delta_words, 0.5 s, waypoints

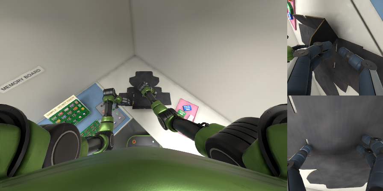R 61 919 476, -4 98 17, -100 -2 -9, 103, tips 0 -61 145, 12 63 146, -12 55 147. L -150 879 367, 71 70 2, -70 71 0, 14, tips 0 16 146, 12 -15 146, -12 -14 147. Base. Head 0 63. Camera 938, 0 89 45, 100 0 0

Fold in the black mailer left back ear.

R down 6 near 2 tipaway 0 close 16t500507501i500496502m500499500 L left 44 down 3 away 119 tipaway 5 tipright 1 open 16t500508500i500493500m500492500 B500500500 E501500
